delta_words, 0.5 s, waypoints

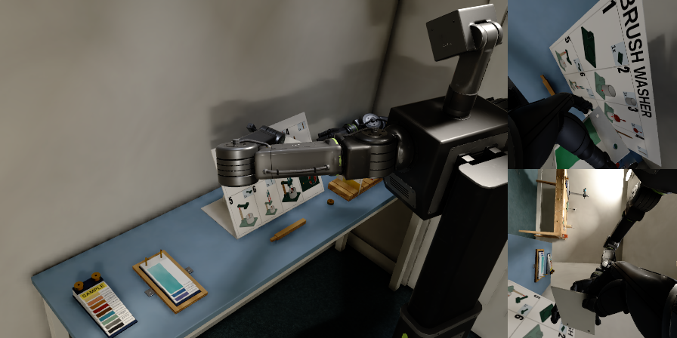R 254 874 1346, -88 47 5, -28 -44 -85, 0, tips 13 33 104, 20 42 106, 6 44 106, -9 36 47, -18 35 43. L 149 893 1366, 41 19 89, 18 -98 12, 81, tips 13 11 103, 20 -90 104, 5 -90 105, -8 -34 55, -18 -33 50. Base. Camera 1157, 5 58 81, 100 -8 0

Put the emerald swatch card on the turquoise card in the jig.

R right 0t502512496i499496499m499496498r500499500l500500500 L right 8 down 1 away 16 tipnear 8 ccw 1 tipleft 4t500500500i500499500m500500500r500500500l501500499 B500500500
